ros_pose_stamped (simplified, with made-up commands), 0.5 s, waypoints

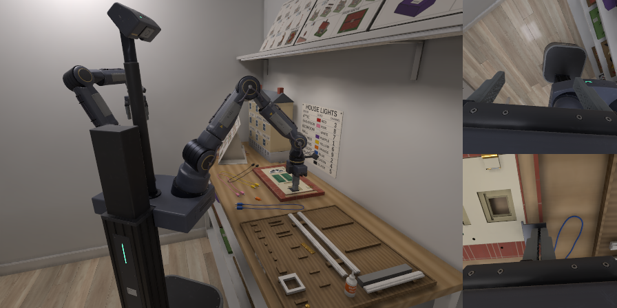R 273 -573 945, 0 0 -100, -82 -57 0, 3. L 323 311 1230, 0 0 -100, 0 -100 0, 110. Base. Camera -807 -672 1471, 89 34 -32, 34 -94 -3
right_pose: {position: {x: 0.2734, y: -0.5731, z: 0.9451}, orientation: {x: 0.887, y: -0.462, z: -0.002, w: 0.000}}
right_gripper: {position: 0.0027}
left_pose: {position: {x: 0.3225, y: 0.3106, z: 1.2303}, orientation: {x: -1.000, y: 0.000, z: 0.001, w: 0.000}}
left_gripper: {position: 0.1100}
base: {forward: 0.0000, left: 0.0000, turn_left: 0.000}

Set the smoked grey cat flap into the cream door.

right_pose: {position: {x: 0.3486, y: -0.5703, z: 0.9273}, orientation: {x: 0.887, y: -0.461, z: 0.000, w: -0.001}}
right_gripper: {position: 0.0000}
left_pose: {position: {x: 0.3226, y: 0.3106, z: 1.2303}, orientation: {x: -1.000, y: 0.000, z: 0.001, w: 0.001}}
base: {forward: -0.0001, left: 0.0001, turn_left: 0.000}
